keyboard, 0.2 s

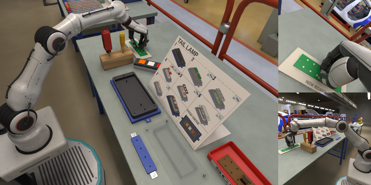R -10 651 1090, 0 100 0, 91 0 42, 11, tips 21 51 176, 30 83 178, 5 84 178, -17 78 172, -39 80 155. Base. Camera 1533, 0 72 70, 100 0 0

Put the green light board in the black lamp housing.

> x11 middle 1 -1 0
